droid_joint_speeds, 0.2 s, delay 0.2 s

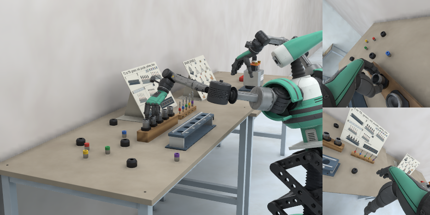R joints 148 22 -81 108 -85 99 -93, 430 32 1056, 0 0 -100, 100 0 0, 96, tips 15 -12 123, 21 106 124, 4 106 125, -13 107 122, -28 104 102. L joints -45 115 68 78 63 -100 97, 580 544 886, 0 0 -100, 1 -100 0, 27, tips 16 -26 125, 24 -67 126, 7 -67 126, -10 -40 66, -21 -39 60. Torso joints 103. Base. Camera -954 2041 1473, 68 -69 -24, -71 -70 0

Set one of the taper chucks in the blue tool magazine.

[0.00, 0.01, 0.00, 0.01, 0.00, 0.00, 0.00, 0.00, 0.000, 0.000, 0.000, 0.000, 0.000, 0.000, 0.000, 0.000, 0.000, 0.000, 0.000, 0.000, 0.000, 0.000, 0.000, 0.07, 0.02, 0.01, -0.03, 0.01, -0.06, -0.06, 0.91, -0.005, 0.017, 0.013, 0.004, -0.002, 0.003, 0.001, -0.003, 0.006, 0.000, 0.000, -0.008, 0.004, -0.005, -0.012, 0.000, 0.000, 0.000, 0.00]
